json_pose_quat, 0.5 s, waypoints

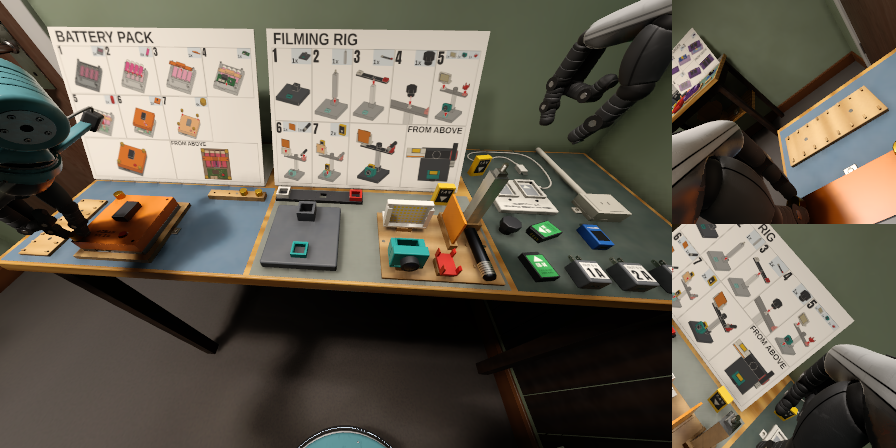R 478 -332 217, 0 0 -100, 100 0 0, 16, tips 15 25 125, 15 69 126, 6 43 74. L 552 386 54, -1 0 -100, 3 -100 0, 2, tips 16 -34 125, 16 -59 126, 6 -44 69. Base. Head -9 49. Camera 250 -13 341, 65 -10 -75, -16 -99 0
{"right": {"position": [0.478, -0.332, 0.217], "rotation": [0.001, 0.707, 0.707, -0.001], "gripper": 0.016, "thumb": [0.015, 0.025, 0.125], "index": [0.015, 0.069, 0.126], "middle": [0.006, 0.043, 0.074]}, "left": {"position": [0.552, 0.386, 0.054], "rotation": [0.001, 1.000, 0.016, -0.003], "gripper": 0.002, "thumb": [0.016, -0.034, 0.125], "index": [0.016, -0.059, 0.126], "middle": [0.006, -0.044, 0.069]}, "base": [0.000, 0.000, 0.000], "head": [-0.156, 0.849]}

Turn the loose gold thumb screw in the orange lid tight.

{"right": {"rotation": [0.002, 0.707, 0.707, -0.001], "gripper": 0.017, "thumb": [0.015, 0.024, 0.125], "middle": [0.006, 0.044, 0.074]}, "left": {"position": [0.553, 0.385, 0.053], "rotation": [0.002, 0.841, -0.540, -0.004], "gripper": 0.000, "thumb": [0.016, -0.047, 0.120], "index": [0.018, -0.047, 0.121], "middle": [0.007, -0.044, 0.064]}, "head": [-0.172, 0.843]}
